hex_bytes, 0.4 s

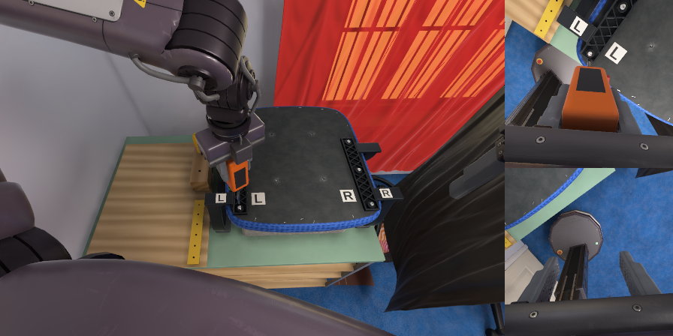R 287 238 119, 0 100 1, 90 0 -45, 69. L -36 392 269, 1 100 0, 85 -1 53, 42. Base. Head 17 55. Camera 846, 0 82 57, 100 0 0

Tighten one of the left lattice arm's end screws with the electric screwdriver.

8108108068008008005E47E5824867800800800B587FE804800800800
